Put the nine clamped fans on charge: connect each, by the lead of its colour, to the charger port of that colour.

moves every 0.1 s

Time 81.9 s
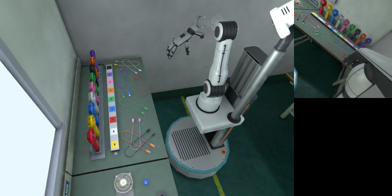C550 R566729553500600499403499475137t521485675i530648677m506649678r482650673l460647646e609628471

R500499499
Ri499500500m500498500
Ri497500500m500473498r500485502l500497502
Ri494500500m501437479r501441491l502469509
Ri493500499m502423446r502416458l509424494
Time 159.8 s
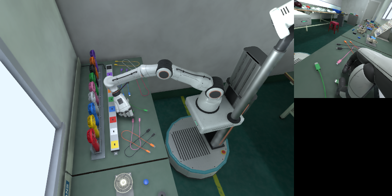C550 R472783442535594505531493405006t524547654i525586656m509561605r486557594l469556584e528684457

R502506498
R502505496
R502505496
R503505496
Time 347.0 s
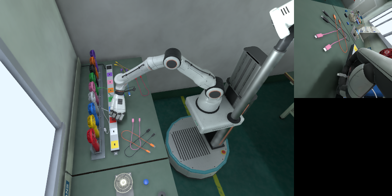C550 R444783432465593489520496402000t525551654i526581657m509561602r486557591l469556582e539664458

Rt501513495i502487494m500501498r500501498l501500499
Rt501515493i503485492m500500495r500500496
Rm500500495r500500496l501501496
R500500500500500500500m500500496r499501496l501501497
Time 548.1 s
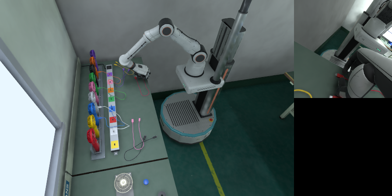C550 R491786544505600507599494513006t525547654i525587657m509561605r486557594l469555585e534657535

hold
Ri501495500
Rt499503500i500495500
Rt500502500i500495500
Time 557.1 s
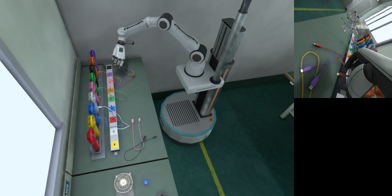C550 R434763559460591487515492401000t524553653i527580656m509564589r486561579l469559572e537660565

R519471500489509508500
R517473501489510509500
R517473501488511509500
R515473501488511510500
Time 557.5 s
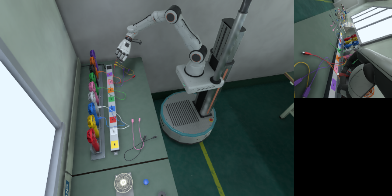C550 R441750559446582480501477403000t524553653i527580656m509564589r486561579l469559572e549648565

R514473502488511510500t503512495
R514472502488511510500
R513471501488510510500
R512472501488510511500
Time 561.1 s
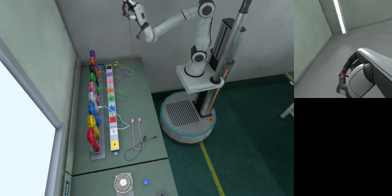C550 R457640575414488549518402507000t526553653i527580656m509564589r486561579l469559572e595625538

R500500501
hold
hold
hold
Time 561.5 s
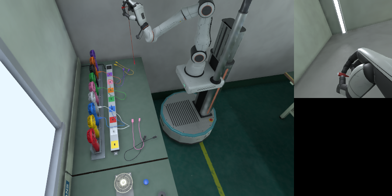C550 R456640575414488549518402507000t526553653i527580656m509564589r486561579l469559572e595625538

hold
hold
hold
hold
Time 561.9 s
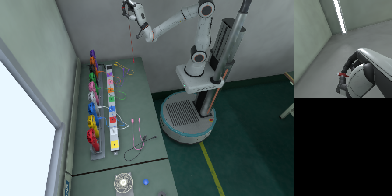C550 R456640575414488549518402507000t526553653i527580656m509564589r486561579l469559572e595625538

hold
hold
hold
hold
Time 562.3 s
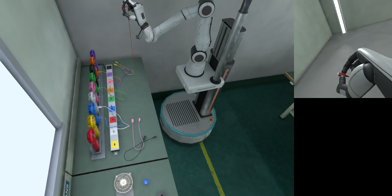C550 R456640575414488549518402507000t526553653i527580656m509564589r486561579l469559572e595625538

hold
hold
hold
hold
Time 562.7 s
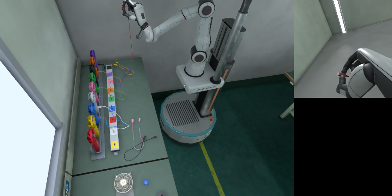C550 R456640575414488549518402507000t526553653i527580656m509564589r486561579l469559572e595625538

hold
Ri501488494
hold
hold
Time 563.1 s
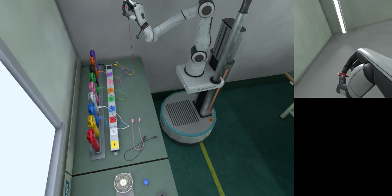C550 R456640575414488549518402507000t526553653i526580656m509564589r486561579l469559572e595625538

hold
hold
hold
hold
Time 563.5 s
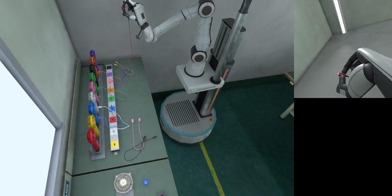C550 R456640575414488549518402507000t526553653i526580656m509564589r486561579l469559572e595625538

hold
hold
hold
hold
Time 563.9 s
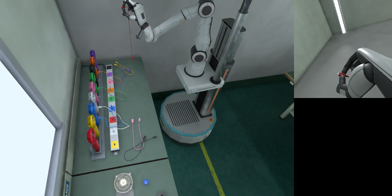C550 R456640575414488549518402507000t526553653i526580656m509564589r486561579l469559572e595625538

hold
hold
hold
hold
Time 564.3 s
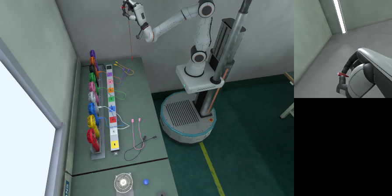C550 R456640575414488549518402507000t526553653i526580656m509564589r486561579l469559572e595625538

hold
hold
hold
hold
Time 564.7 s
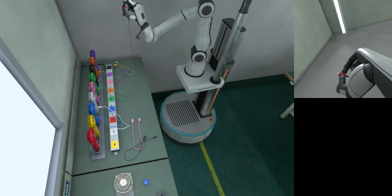C550 R456640575414488549518402507000t526553653i526580656m509564589r486561579l469559572e595625538

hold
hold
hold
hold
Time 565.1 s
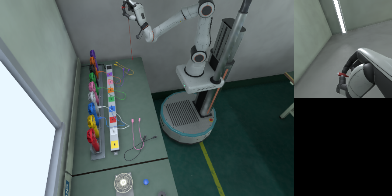C550 R456640575414488549518402507000t526553653i526580656m509564589r486561579l469559572e595625538

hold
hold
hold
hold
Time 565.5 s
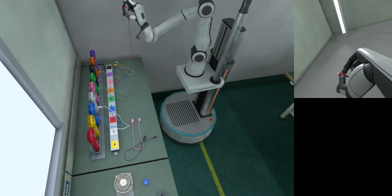C550 R456640575414488549518402507000t526553653i526580656m509564589r486561579l469559572e595625538

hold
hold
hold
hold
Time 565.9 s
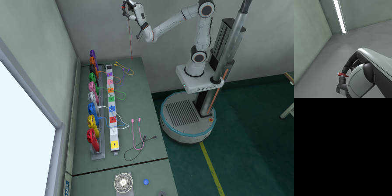C550 R456640575414488549518402507000t526553653i526580656m509564589r486561579l469559572e595625538

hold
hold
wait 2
Rt500513494
hold
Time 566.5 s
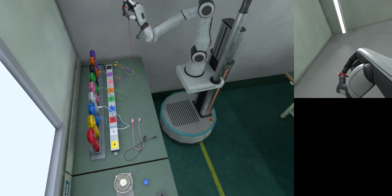C550 R456640575414488549518402507000t526553653i526580656m509564589r486561579l469559572e595625538

hold
hold
hold
hold
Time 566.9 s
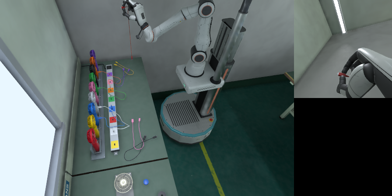C550 R456640575414488549518402507000t525553653i526581656m509564589r486561579l469559572e595625538

hold
hold
hold
hold
hold
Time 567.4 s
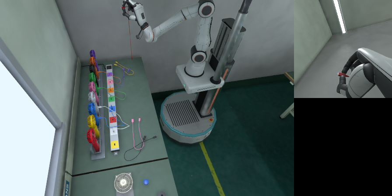C550 R456640575414488549518402507000t525553653i526581656m509564589r486561579l469559572e595625538

B500502500
B501507500
B502514500
B504523500
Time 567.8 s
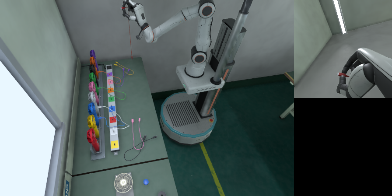C550 R457640574414488549518402507000t525553653i526581656m509564589r486561579l469559572e595625535

B505531500
B506539501
B507546501
B508552500
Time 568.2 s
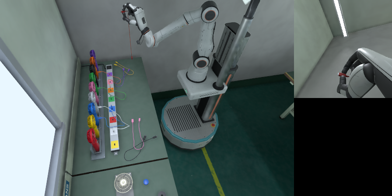C550 R458640556413488548518402507000t524553653i526581657m509564589r486561579l469559572e597625519

B508556500
B509561501
B510564501
B510566500
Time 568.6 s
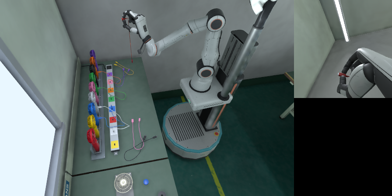C550 R461640532413488548518402507000t524553653i526581657m509564589r486561579l469559572e599625492

B510568500
B510568501
B510567501
B510565501
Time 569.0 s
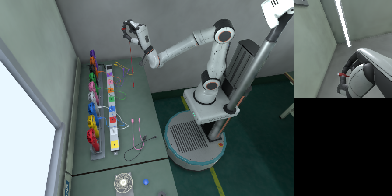C550 R464640498413488548518402507000t524553653i526581657m509564589r486561579l469559572e603625462

B510563500
B509558500
B508553501
B507548501
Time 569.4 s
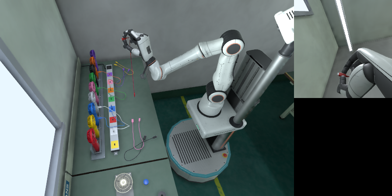C550 R467640471413488548518402507000t524553653i526581657m509564589r486561579l469559572e605625436

B506542500
B505535500
B504527500
B503518500
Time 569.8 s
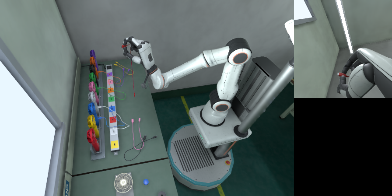C550 R469640455413488548518402507000t524553653i526581657m509564589r486561579l469559572e607625420

B501510500
hold
hold
hold
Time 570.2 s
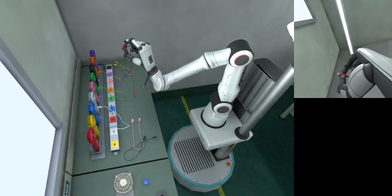C550 R469640453413488548518402507000t524553653i526581657m509564589r486561579l469559572e608625417

hold
hold
hold
hold
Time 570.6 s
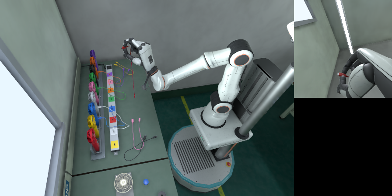C550 R469640453413488548518402507000t524553653i526581657m509564589r486561579l469559572e608625417

hold
hold
hold
hold
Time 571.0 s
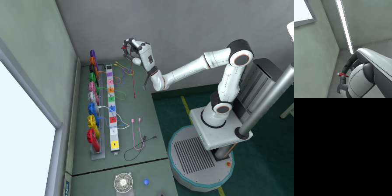C550 R469640453413488548518402507000t524553653i526581657m509564589r486561579l469559572e608625417

hold
hold
R500511500499500500500
R500523499498501499500
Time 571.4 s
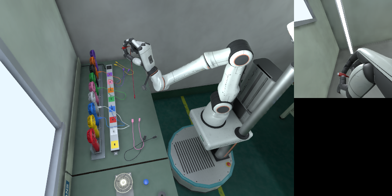C550 R469642453413488548517402507000t524553653i526581657m509564589r486561579l469559572e607625417

R497534497494502497500
R495538495489502496500
R493538492485503494500
R492535489484504493500
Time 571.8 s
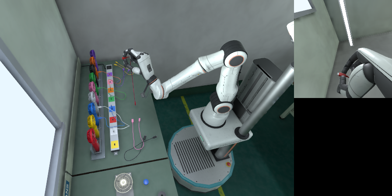C550 R467658451415501552512403521000t524553653i526581657m509564589r486561579l469559572e601626416

R490532484483504492500
R489529482483504492500
R489527479483504492500
R488526478483504492500
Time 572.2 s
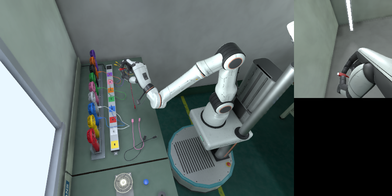C550 R462673443419524554504411545000t524553653i526581657m509564589r486561579l469559572e596627413

R488524477483504492500
R487524475483503491500
R487522474483503492500
R488522474483504492500
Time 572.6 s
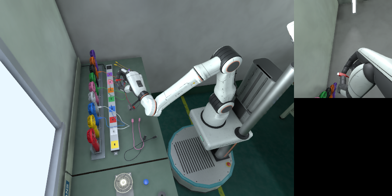C550 R457686432427546550497425566000t524553653i526581657m509564589r486561579l469559572e591628409

R488522474483504492500
R488521475483503492500
R489521475483503492500
R489522474483503493500
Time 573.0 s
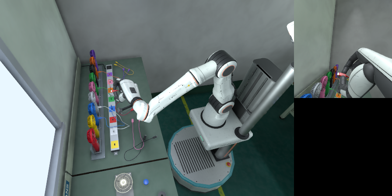C550 R452697419436566540494445583000t524553653i526581657m509564589r486561579l469559572e585631404

R489522474483503493500
R489522475483503493500
R490522475483503492500
R490524476483503492500
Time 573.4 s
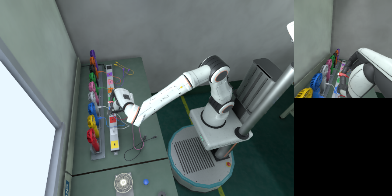C550 R448708406446581524495468595000t524553653i526581657m509564589r486561579l469559572e577635400

R490525476483503493500
R490528475483503493500
R490532473486502494500
R490537471490501496500
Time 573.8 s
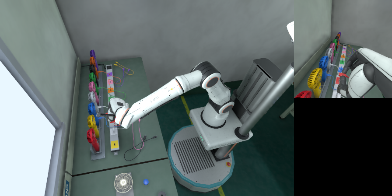C550 R444720395455589508498490599000t524553653i526581657m509564589r486561579l469559572e568641396

R490540471495501498500
R491542472
R491544475
R491545478
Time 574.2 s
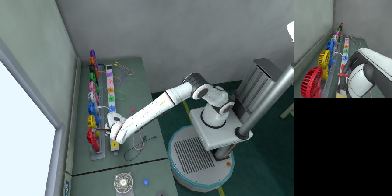C550 R439741380459591503499496600000t524553653i526581657m509564589r486561579l469559572e558651389

R491546481
R491546484
R491542488
R492536493
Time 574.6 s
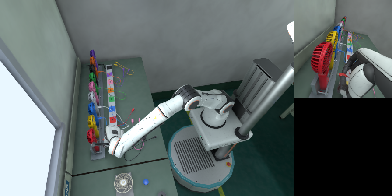C550 R435759373459591503499496600000t524553653i526581657m509564589r486561579l469559572e550664382

R493528497
R495520499
R497509500
hold
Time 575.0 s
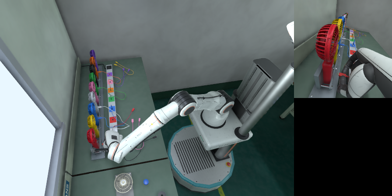C550 R432771371458591503499496600000t524553653i526581657m509564589r486561579l469559572e546671380

hold
R501499502
hold
hold
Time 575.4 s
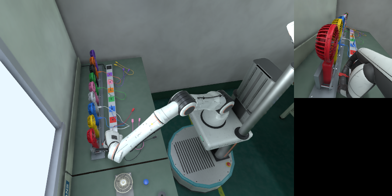C550 R432771371458591503499496600000t524553653i526581657m509564589r486561579l469559572e546670380

R501498502
hold
hold
hold
R496498502500498502500t503515493i503485491
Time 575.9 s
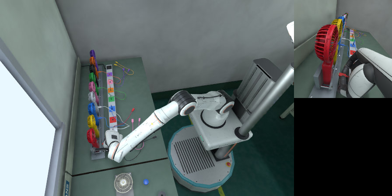C550 R432771372458591503499496600000t524553653i526581657m509564589r486561579l469559572e546670380

R491497502500497503500
R491498501500498502500t503516493i503483491
R494498500
R496498500
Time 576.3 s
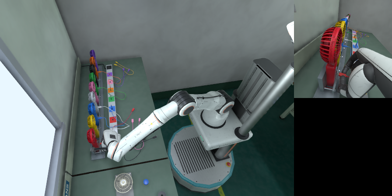C550 R428770372456590502496496600000t525554653i526581657m509564589r486561579l469559572e545671381

R497498500
R498500500
R499501501
R499498500500500501500
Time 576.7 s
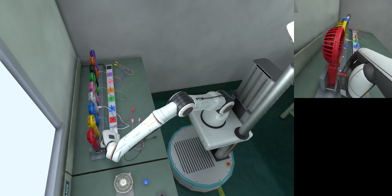C550 R427771372456590502496496600000t524554653i526581657m509564589r486561579l469559572e545673381

R500497500
R500498500
R499500501
hold
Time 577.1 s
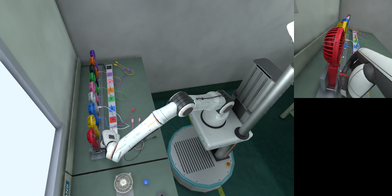C550 R427771371455589502496496600000t524554653i526581657m509564589r486561579l469559572e545673380

R499498500
hold
R498499500
hold
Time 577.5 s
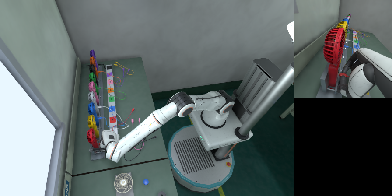C550 R427770371455589502496496600000t523554653i526581657m509564589r486561579l469559572e544673380

R499499501
hold
hold
hold
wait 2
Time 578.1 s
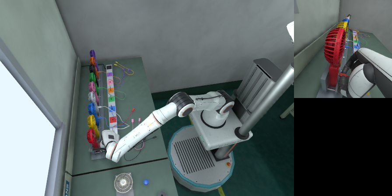C550 R426770371455589502496496600000t523554653i526581657m509564589r486561579l469559572e544673380

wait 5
R502499500
R504499500
R504498500
R503498499t505515493i504483490
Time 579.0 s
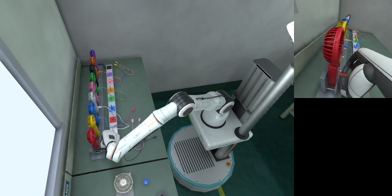C550 R427770371455589502496496600000t524554653i526581657m509564589r486561579l469559572e545672380

R501500500
hold
R499499501i498482489
R499497500
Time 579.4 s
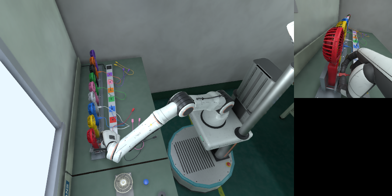C550 R427770371455589502496496600000t524555652i533580657m509564589r486561579l469559572e545672380

R499499500
R499500500
R498500500t507515494i496482488
R498498500
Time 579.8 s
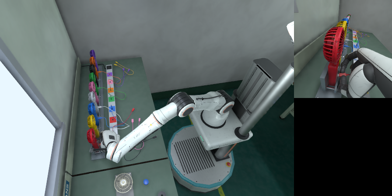C550 R427771371455589502496496600000t523555652i532580657m509564589r486561579l469559572e545673380

R498498500
Rt508515493i500483489
R498499500
hold
